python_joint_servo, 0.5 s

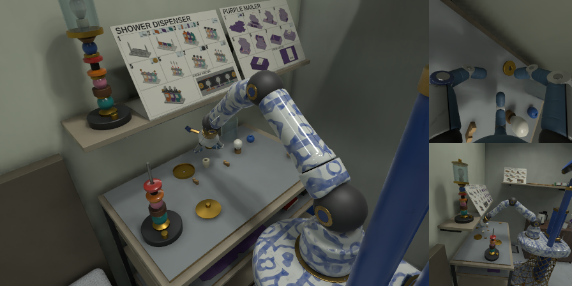R joints 11 49 5 86 -67 17 139, 726 -145 64, 56 -29 -78, -5 -95 31, 52, tips 0 -34 135, 29 17 135, -29 17 135. Torso joints 550. Base. Camera -98 485 734, 65 -54 -54, -66 -75 -5
arm.servo_j([0.199, 0.854, 0.095, 1.509, -1.166, 0.294, 2.421])
arm.gripper.move(0.052)
arm.move_thumb(0.000, -0.034, 0.135)
arm.move_index(0.029, 0.017, 0.135)
arm.move_middle(-0.029, 0.017, 0.135)
torso.move(0.550)
base.move(0.000, 0.000, 0.000)

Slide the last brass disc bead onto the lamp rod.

arm.servo_j([0.243, 0.975, 0.113, 1.326, -1.102, 0.355, 2.364])
